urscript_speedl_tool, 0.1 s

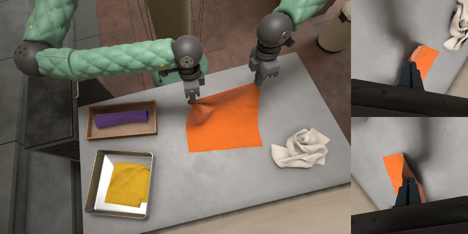R -2 644 314, 5 98 -22, -9 22 97, 3. L 240 644 369, 5 98 -21, 22 -22 -95, 2. Base. Camera 830, -9 93 35, 99 10 0

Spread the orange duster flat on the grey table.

speedl(in_tool([0.002, 0.137, 0.065, 0.19, 0.01, -0.04]), a=5) # right
rq_move(242) # right
speedl(in_tool([0.021, -0.132, 0.070, -0.09, -0.02, -0.02]), a=5) # left
rq_move(255) # left
set_base([0.000, 0.000, 0.00])
